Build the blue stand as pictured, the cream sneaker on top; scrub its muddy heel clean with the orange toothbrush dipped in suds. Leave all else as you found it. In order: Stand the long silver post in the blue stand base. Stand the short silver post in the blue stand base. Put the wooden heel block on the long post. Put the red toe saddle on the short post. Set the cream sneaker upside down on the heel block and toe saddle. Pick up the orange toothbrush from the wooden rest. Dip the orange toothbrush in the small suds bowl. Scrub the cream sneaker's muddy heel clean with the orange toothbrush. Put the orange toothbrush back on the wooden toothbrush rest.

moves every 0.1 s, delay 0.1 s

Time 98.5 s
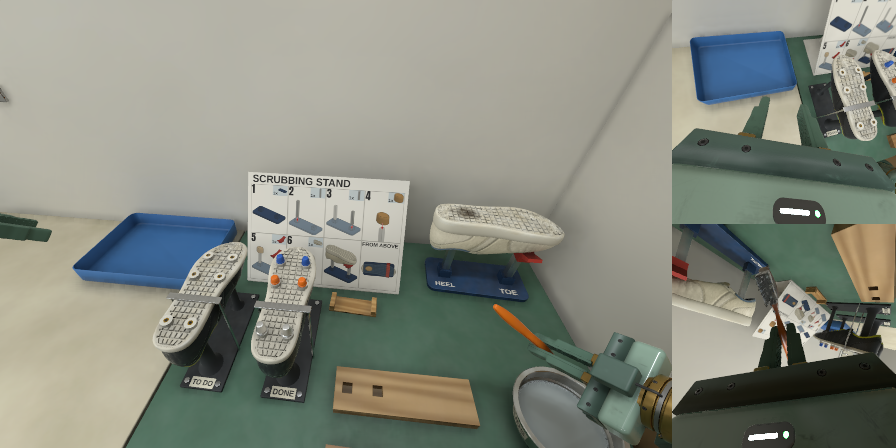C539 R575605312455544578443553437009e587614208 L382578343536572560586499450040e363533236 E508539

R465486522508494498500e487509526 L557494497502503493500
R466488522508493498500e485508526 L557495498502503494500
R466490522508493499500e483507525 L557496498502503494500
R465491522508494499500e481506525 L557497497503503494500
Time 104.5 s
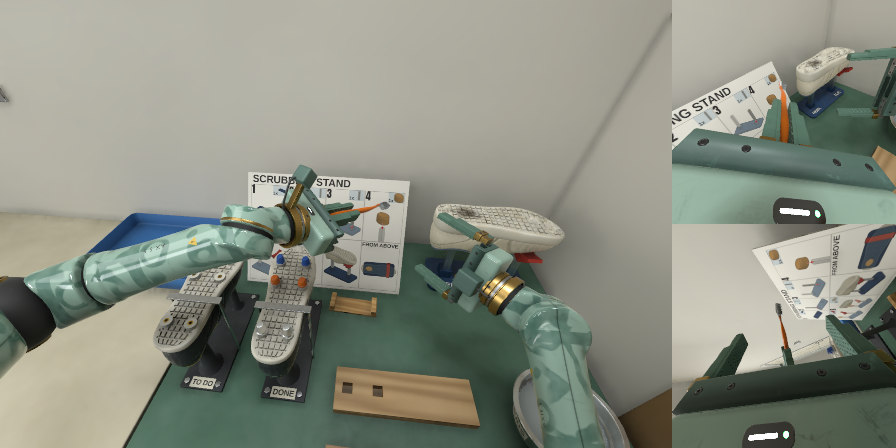C539 R550593352446501584479597486110e572618238 L513581361571529564554537424010e408575301 E508539

R548516502502510497500e509500492 L530502505516504511500
R547515502502511497500 L531503504515504511500
R545516502501511496500 L531503504515505511500
R543516502501510496500 L529503503515505511500
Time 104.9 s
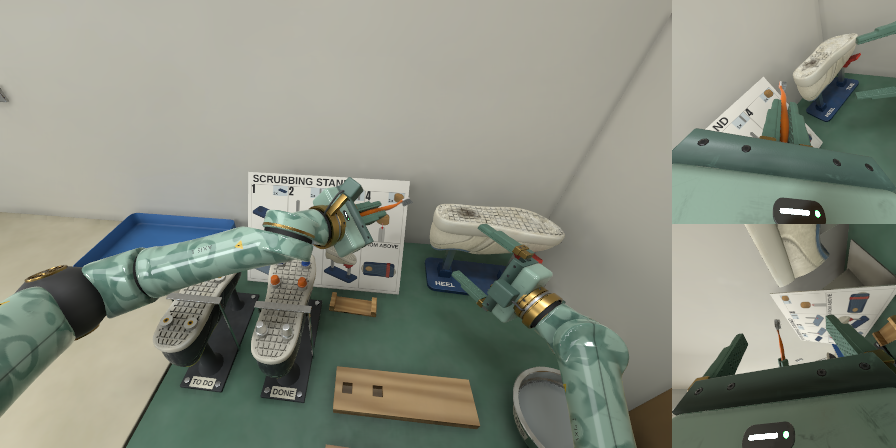C539 R570600354460501591482598491110e576618235 L526582364570526566541562432010e420576306 E508539

R541515502501510496500 L527504503515505511500
R538514502501511496500e498500501 L527504502515505511500
R535513503501511496500e495501503 L525504501515505511500
R532512504501511496500e495500504 L523503501515505511500
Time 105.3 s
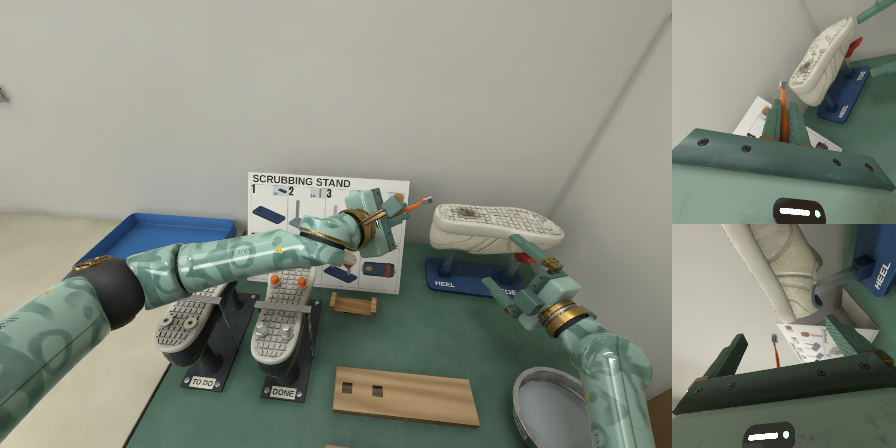C539 R587607355474501596487599495110e576618235 L538584365571523566524581446010e430574309 E508539

R528511504501511496500e495500505 L520504500515505511500
R525509504501510496500e494500506 L518503500515506511500
R521507505500510496500 L515504499515506511500
R517506507500511495500 L513504499515506511500
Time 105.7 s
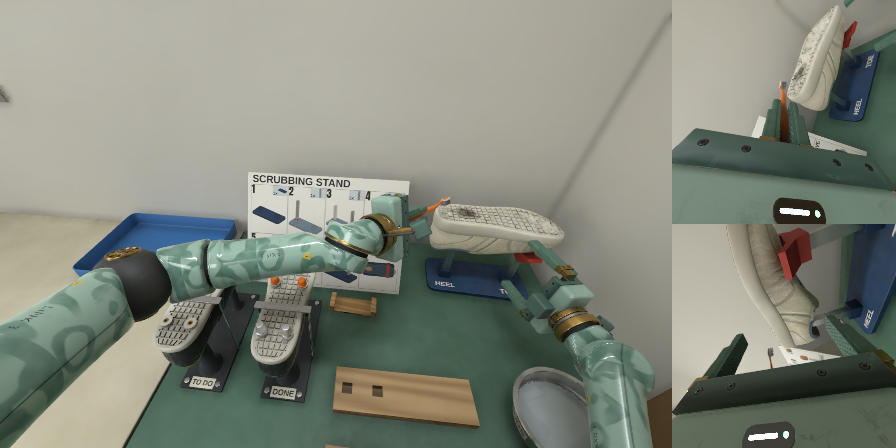C539 R599612357488501599493600498110e574618238 L547586366573520565506593465010e437572311 E508539

R514505508501511495500 L510504499514506511500
R510503509501511495500 L506505499514506511500
R506501508500508497500 L503504499512505508500
R502500504500504498500
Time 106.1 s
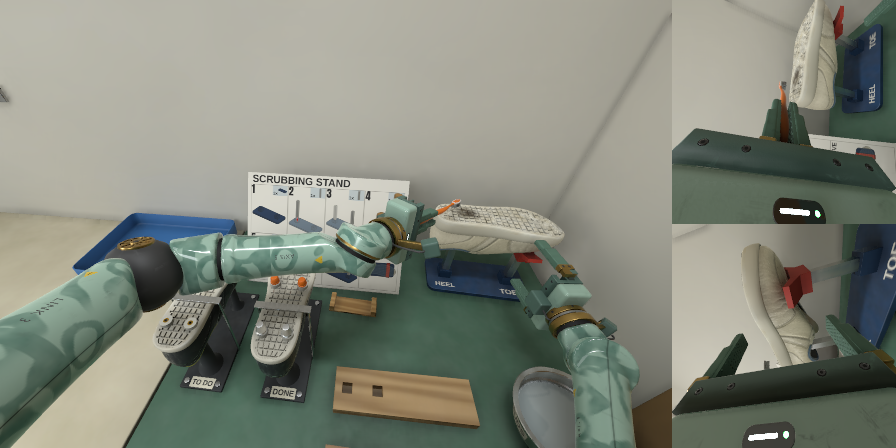C539 R605613360502500600499600500110e570618241 L551588365575519563490598483010e439570312 E508539

hold
hold
hold
hold
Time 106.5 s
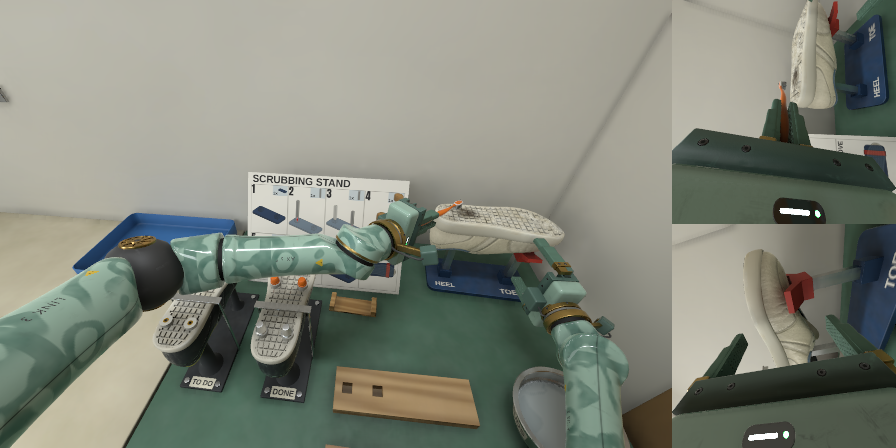C539 R605613361506500600501600500110e569618242 L551588365576518562487598488010e439570312 E508539

hold
hold
R500497510 L497503504500500501500
R499496521 L494507507
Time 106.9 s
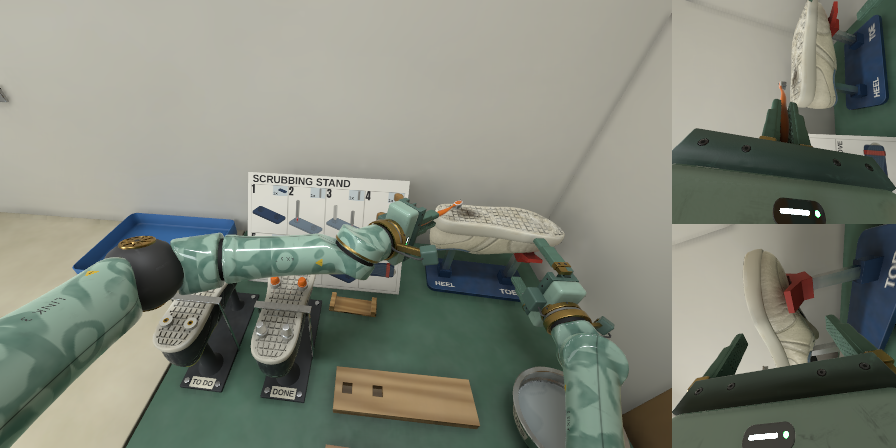C539 R605613362506500600501600500110e569617244 L551589365576518562487598488010e439570312 E508539

R500496526 L494508508
R501498525 L495507507
R502498524 L497504504
R501499524 L498503502
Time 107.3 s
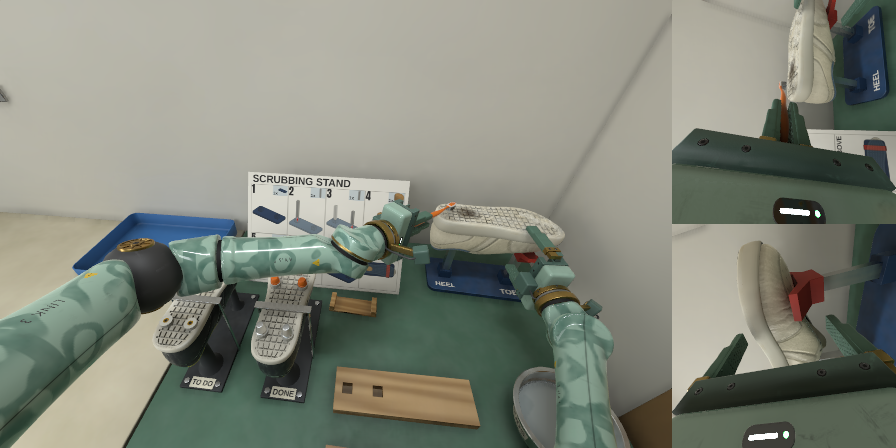C539 R605612372506500600501600500110e572613253 L548592368576518562486598488010e438571311 E508539

R501499525 L498503502
R501499524500501500500 L499503501
R501499515 L500505499e501501499
R500499504500500500462 L500509499e502504498
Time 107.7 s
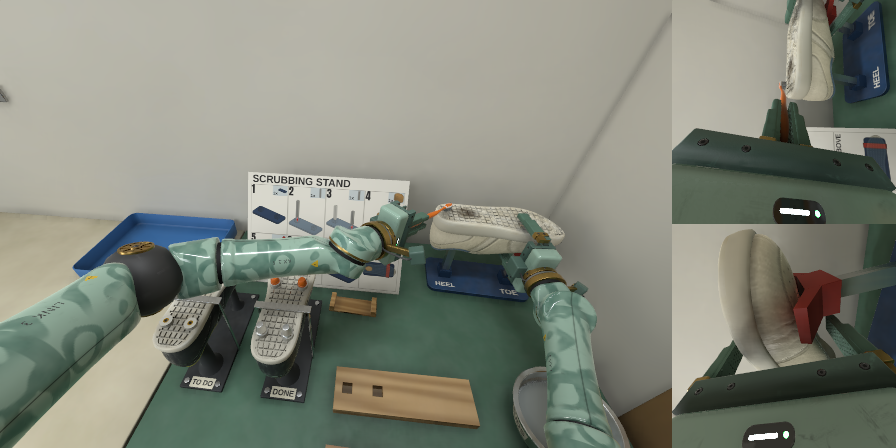C539 R606612383507499600501600500110e574608262 L548593369576518562486598488010e438572311 E508539

L500510499501500500500
R500500499 L500510499
hold
L499504500499500501500
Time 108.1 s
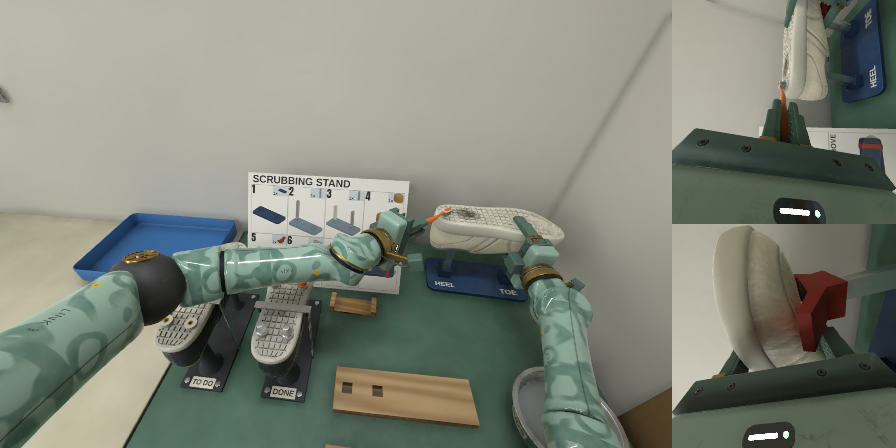C539 R606612383507500600500600500077e574608262 L548597369576517563487599490010e439576309 E508539

L500502500
hold
R500500500500500499495
hold
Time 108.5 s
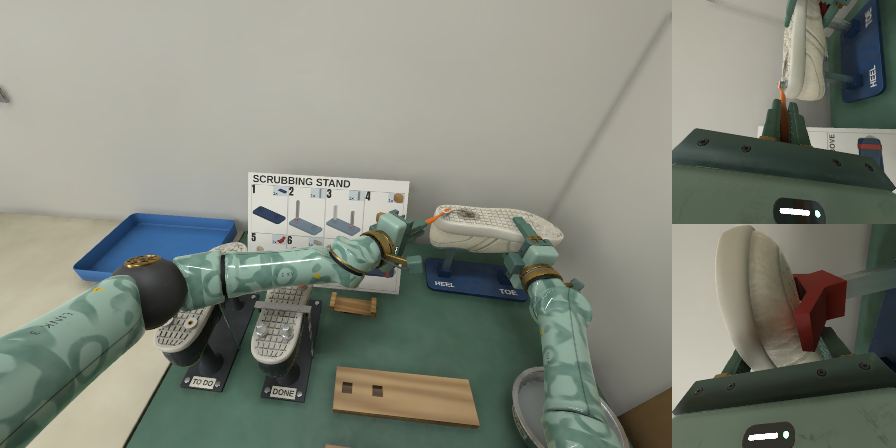C539 R606612383506500600500600500075e574608262 L548598369576517563487599490010e439576309 E508539

L505502504
L515503512
R499499500 L524504517
L527505518
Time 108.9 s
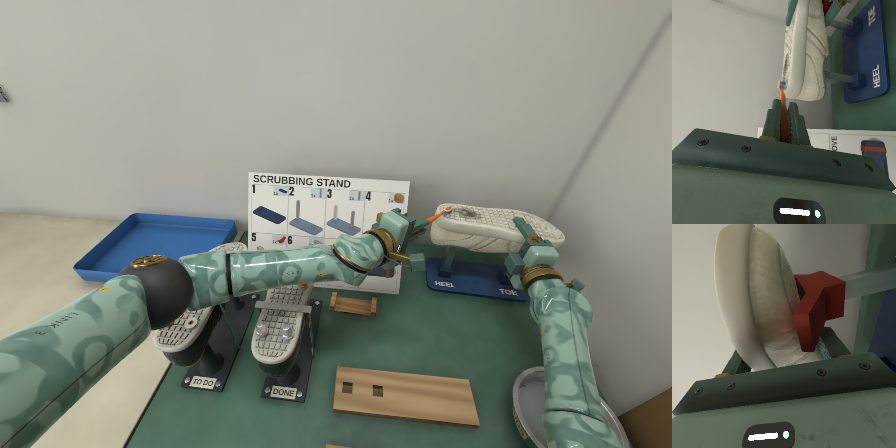C539 R606612383507500600500600500074e574608262 L552598373576516563487599490010e446576309 E508539

R499499500501500499507 L515504510
L494504494
L478503482
L471503477
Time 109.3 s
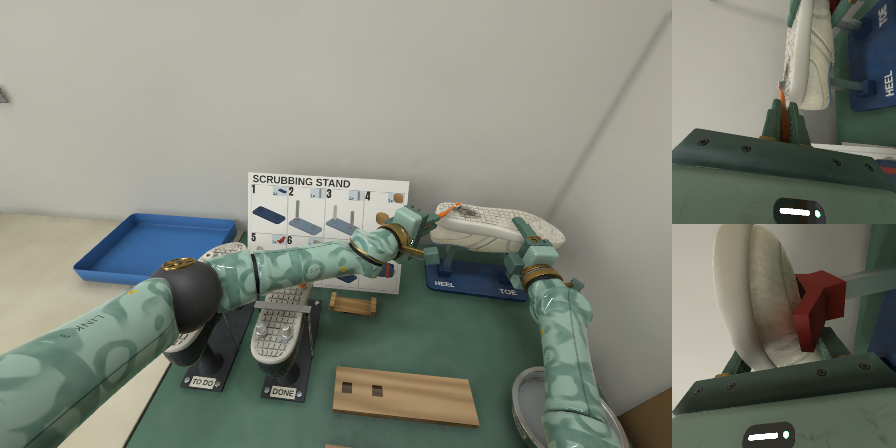C539 R606612383506499600500600501074e573608262 L555598373576516563487599490010e445577309 E508539

L482504487
L506504505
L524504518
L531504521
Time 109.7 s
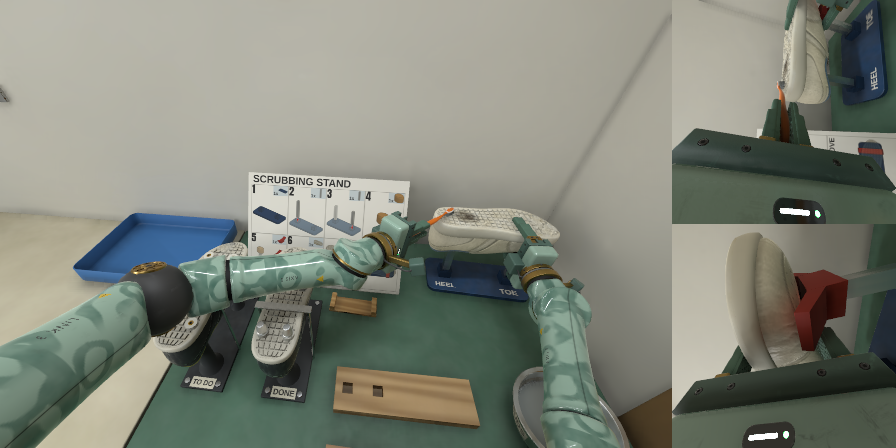C539 R607612383507500600502600500074e574608262 L552598372576515563488599491010e447578308 E508539

L520503510
L496503492
L479503479
L471503474
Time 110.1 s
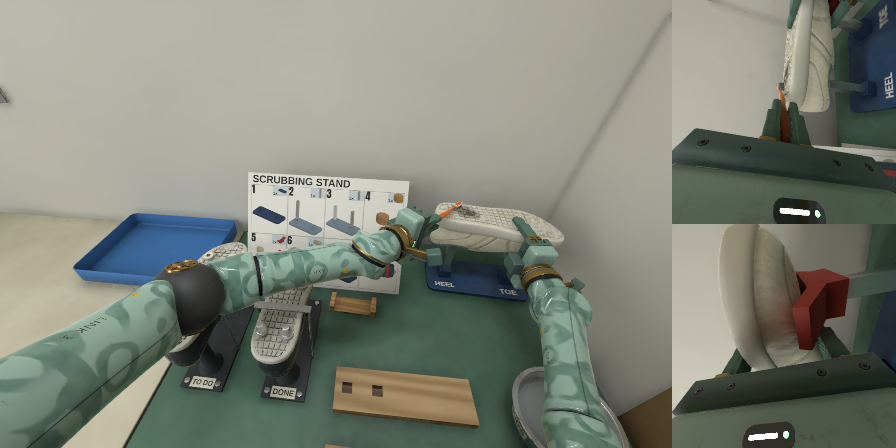C539 R606612383506499600501600501074e573608262 L555598373576516563487599491010e446578308 E508539

L483504485e477493505
L507504504
L526504519
L535504523
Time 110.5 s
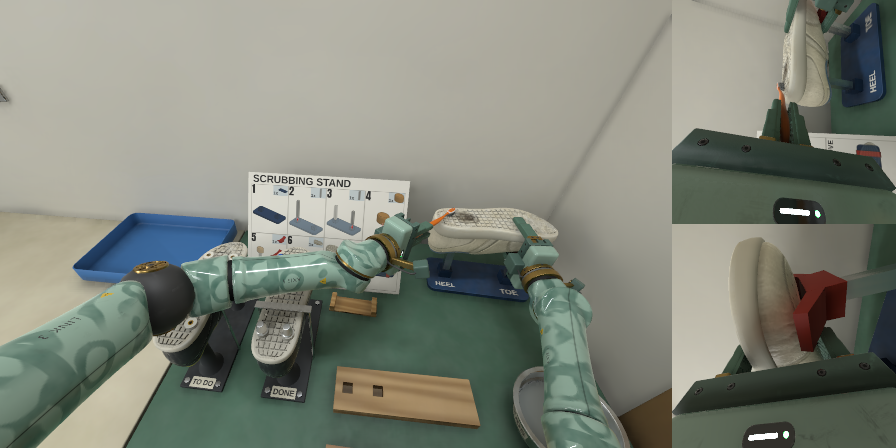C539 R607612383507499600502600500073e574609262 L553598371576515563488599491010e448577308 E508539

L521503511
L496503492
L476503478
L469503472
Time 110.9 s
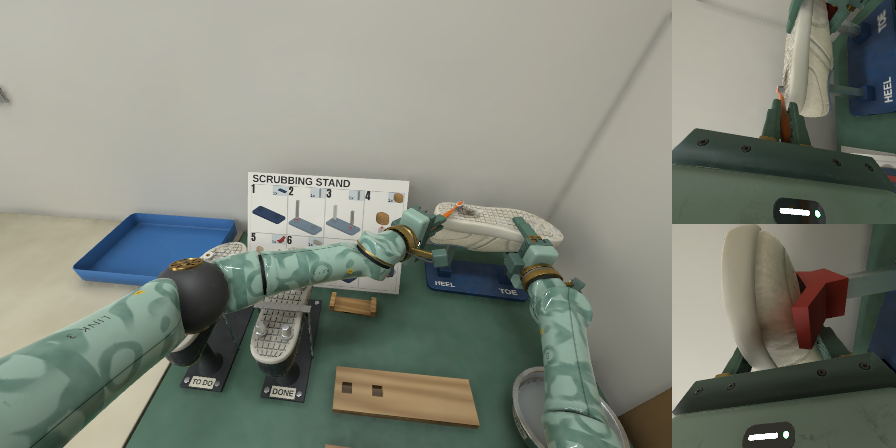C539 R606612383506499600501600501073e573608262 L557598372576516563487599491010e447577308 E508539

L482504483
L507504504
L527504520
L536504525
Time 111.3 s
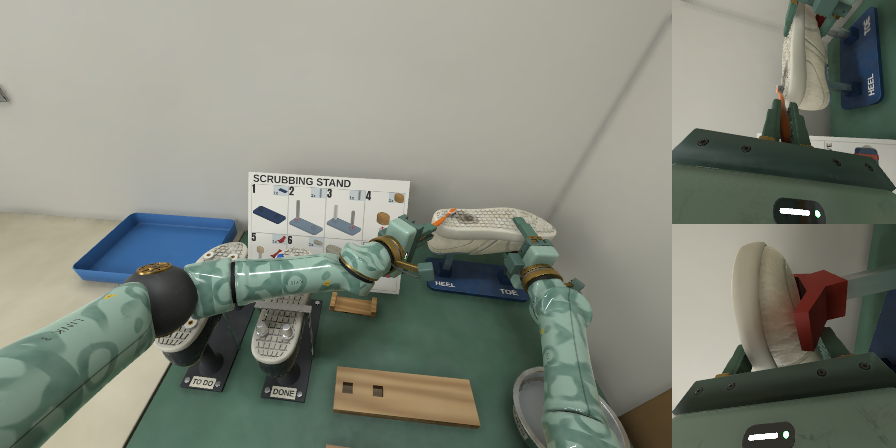C539 R607612383507499600502600500073e574609262 L555598369576515563488599491010e449578308 E508539

L522503512
L496502492
L476502477
L468503472e457499505
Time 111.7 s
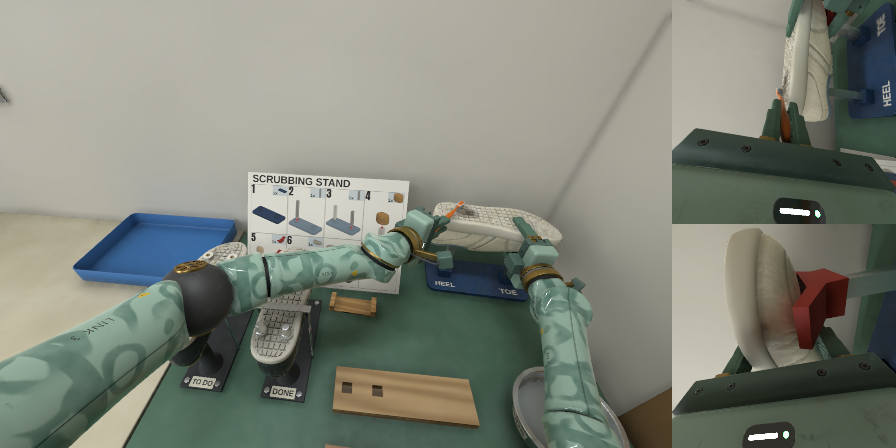C539 R606612383506499600501600501073e573609262 L559598371576516563487599490010e448577308 E508539

L481504483
L507505504
L528504519
L536504524
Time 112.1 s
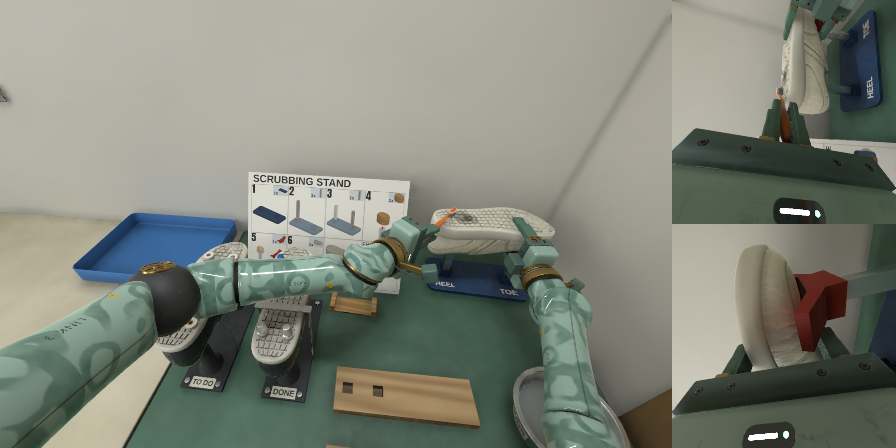C539 R607612383507499600502600500073e574609262 L556598368576515564488599491010e450577308 E508539

L522503513
L496502493
L476503477
L469503471
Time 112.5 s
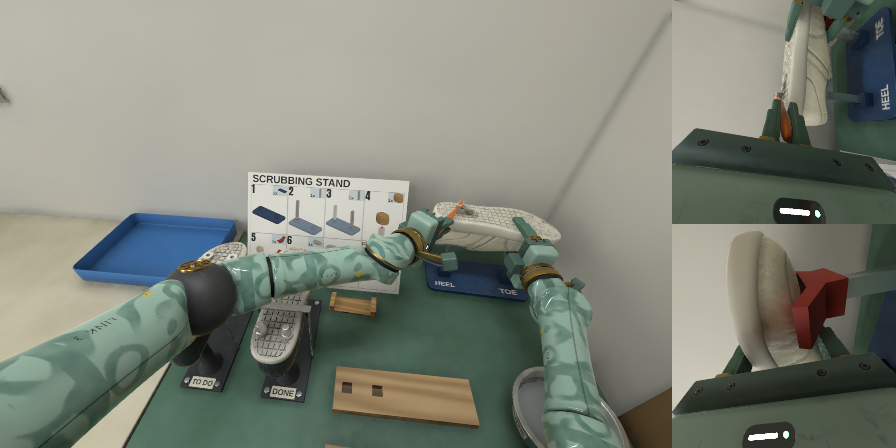C539 R606612383506499600501600501073e573609262 L561598370576516563487599491010e450577308 E508539

L481504483
R501500499499500500490 L506504505
L526504520
R500499500500500500510 L535504524
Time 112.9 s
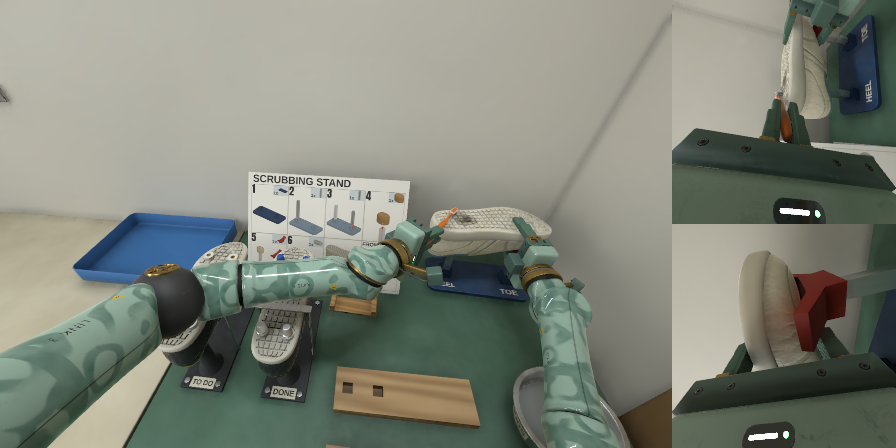C539 R607612383508500600501600500071e574608262 L558598367576515563487599491010e451578308 E508539

R497498500 L522502515
R497498500501498500497 L506502502
hold
hold
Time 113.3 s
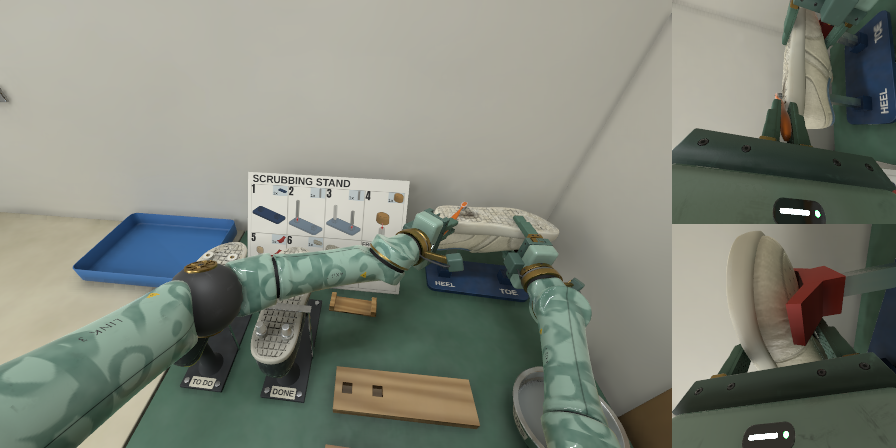C539 R606611383507500600501600500076e574608262 L565598372576517563487599490010e458576307 E508539

hold
R500500500500500500494 L500500500500500500500
hold
hold
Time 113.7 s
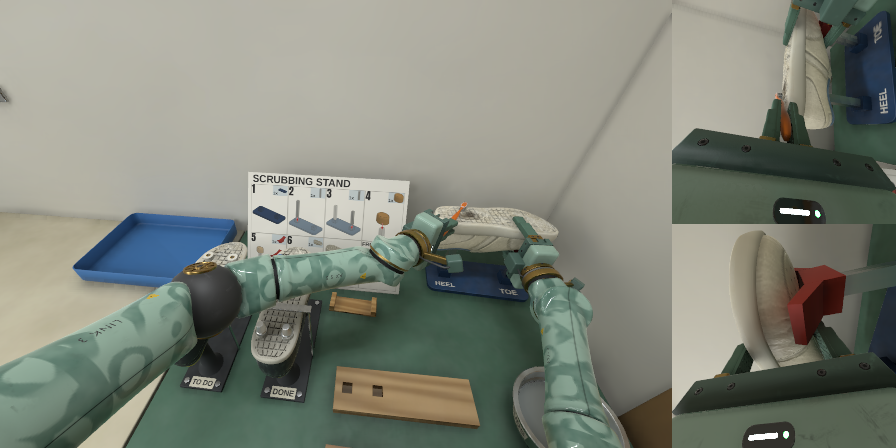C539 R606612383506500600500600500075e574608262 L565599371576516563487599491010e458577306 E508539

hold
hold
R500500500500500499510 L500493500
R500500500500500499509 L501487497
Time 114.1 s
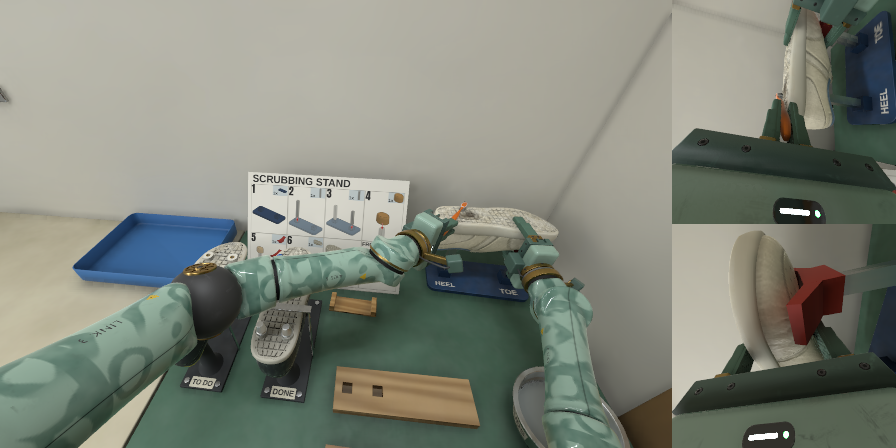C539 R606612383506499600500600501074e574608262 L565598371576516563487599490010e458576307 E508539

R497500500 L504487485497499500500
R495499500 L507491472494498500500
R493499500 L509494464493498501500
R494499500 L508495466493499501500
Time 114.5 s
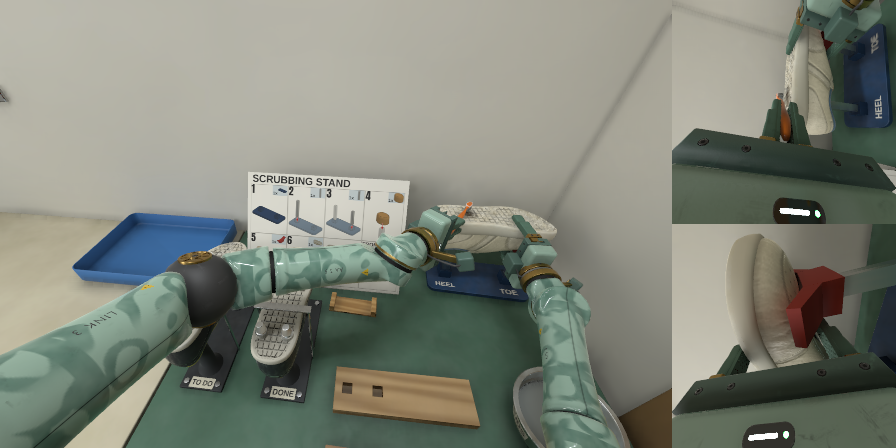C539 R605612383506499600500600500083e573609262 L567594363575520563487598484010e457573309 E508539

R496500500 L505497479
hold
hold
R499500500500500500488 L500499500
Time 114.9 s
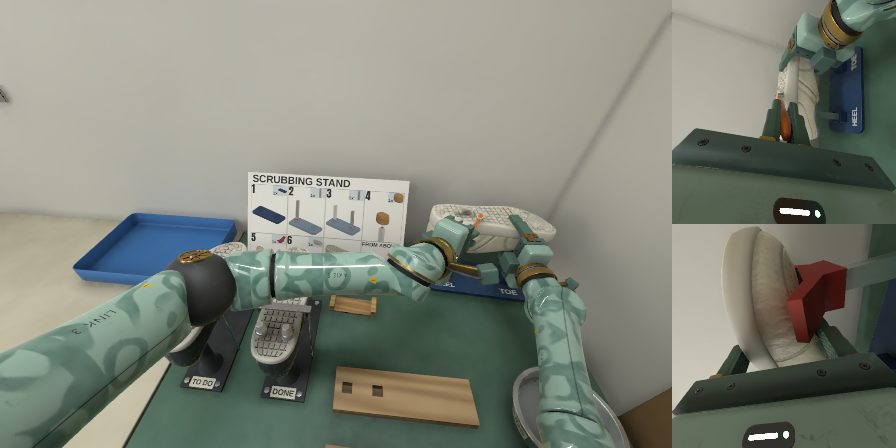C539 R603612384506499600500600501084e572609262 L569593356574524563486597479010e457573309 E508539

hold
hold
hold
hold
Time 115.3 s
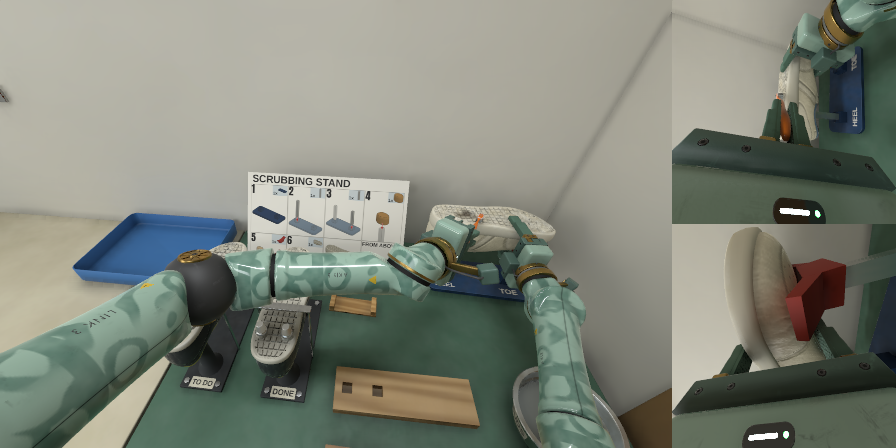C539 R603612384506499600499600501077e572609262 L569593356574524563486597480010e456573309 E508539

hold
R500500500499500498494
hold
hold
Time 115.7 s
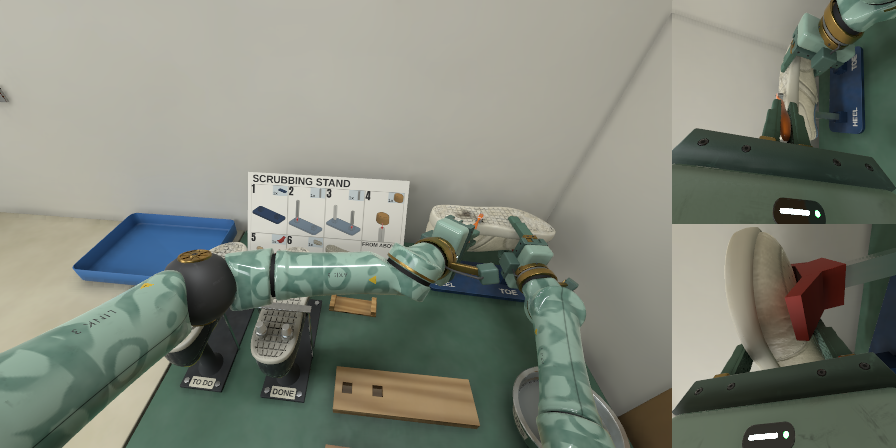C539 R603612384506500600499600500075e572609262 L569593356574524563486597480010e457573309 E508539

R502500500
R505500499
R507499499500501499507
R507499499500501499505 L500500500
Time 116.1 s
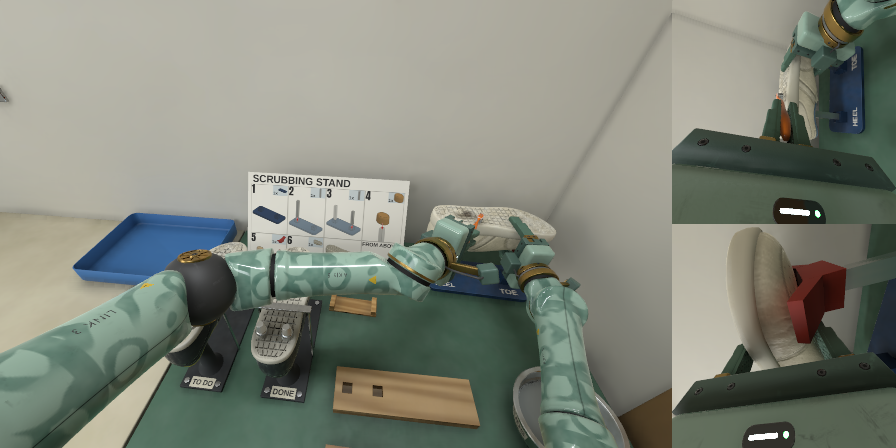C539 R604612383506500600500600500075e573609262 L569593356574524563486597480010e457573309 E508539

L500505500
R502499499 L500510499
L500512499
R501499500 L500513499
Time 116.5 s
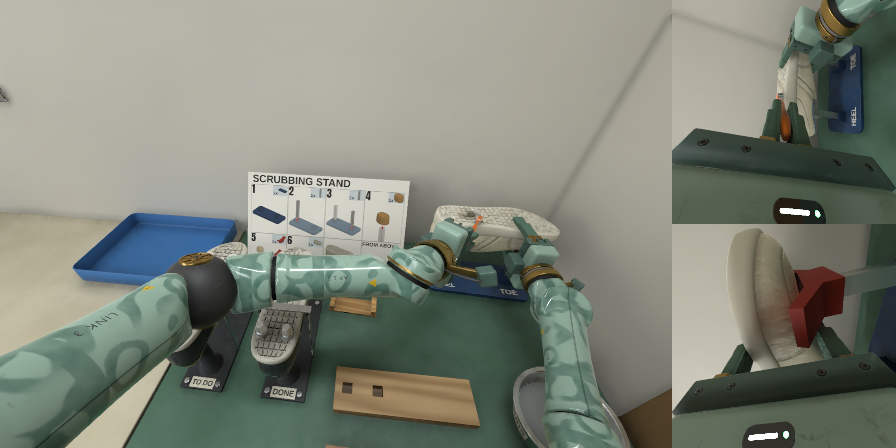C539 R606612383506500600500600500075e574609262 L569595356574523563487597481010e457576307 E508539

L500511500
hold
hold
hold
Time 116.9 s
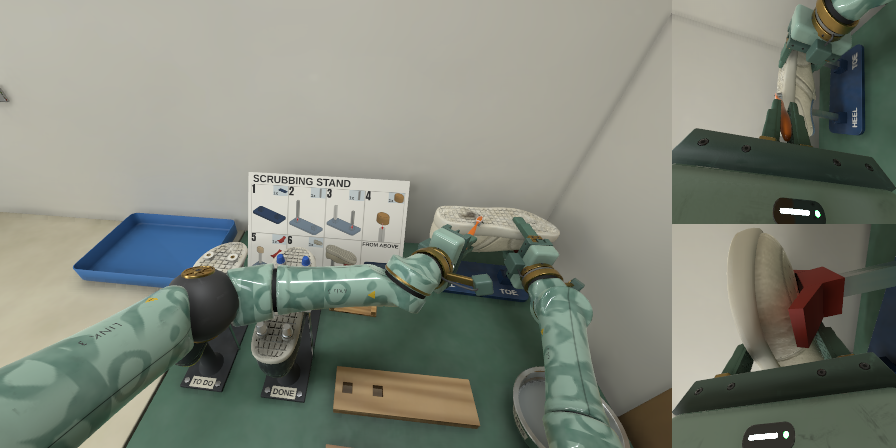C539 R606612383506500600500600500074e574608262 L569597356575520563488598483010e457578306 E508539

hold
L507505520
L512503535
L504503522e512482505
